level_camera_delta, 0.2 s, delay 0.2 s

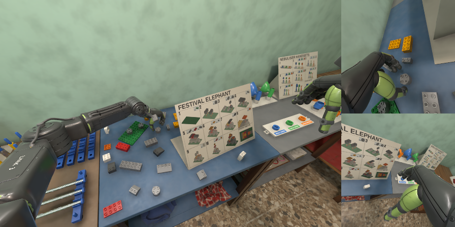R 375 242 286, 0 100 -1, 16 1 99, 96, tips 15 -12 123, 21 106 124, 4 106 125, -13 107 122, -28 104 102. L -74 549 540, 0 100 1, -64 0 -77, 46, tips 15 -16 124, 24 -78 125, 7 -77 125, -10 -40 66, -21 -39 60. Base. Camera 598, 0 65 76, 100 0 0

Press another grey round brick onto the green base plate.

R500500500 L500523500500500500501t500500500i500500500m500500500r500500500l500500500 B500500500
